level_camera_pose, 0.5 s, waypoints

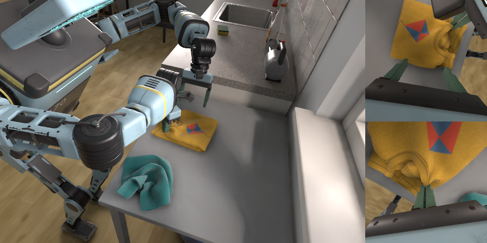R -17 598 615, -2 100 0, 55 0 -84, 2. L 85 545 727, -8 97 -25, -95 0 31, 90. Base. Camera 1437, 5 67 74, 100 -8 0
R496649404498600500555500416002 L521636432492597475405500531090 B500500500

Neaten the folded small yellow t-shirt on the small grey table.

R495651404480598491541500409000 B500499500
